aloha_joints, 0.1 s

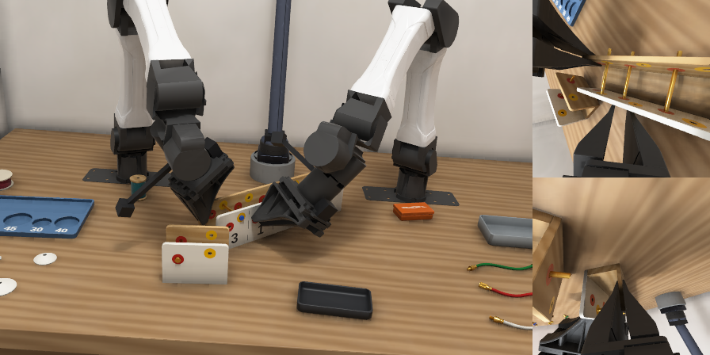R joints 27 13 110 66 58 -106, 297 -121 40, -36 41 -84, -77 -64 1, 6. L joints 36 10 126 13 64 78, 297 -17 50, 11 -63 -77, -52 62 -59, 20. Camera 1157 -17 509, -91 0 -41, -2 100 6
[0.637, 0.172, 2.195, 0.228, 1.111, 1.356, 0.26, 0.464, 0.228, 1.914, 1.159, 1.016, -1.847, 0.08]

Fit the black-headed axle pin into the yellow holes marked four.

[0.640, 0.172, 2.197, 0.228, 1.120, 1.359, 0.26, 0.464, 0.228, 1.914, 1.159, 1.016, -1.847, 0.00]
